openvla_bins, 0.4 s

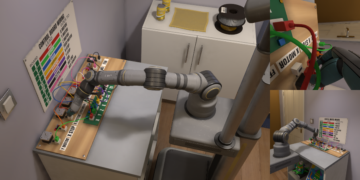R -316 105 1314, -60 40 69, -23 74 -64, 6, tips 14 26 104, 13 52 105, 6 37 55. Base. Camera 1960, 0 -68 -74

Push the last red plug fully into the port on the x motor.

129 131 132 127 127 133 0 128 128 128 128 128 129 128 128 128 128 128 128
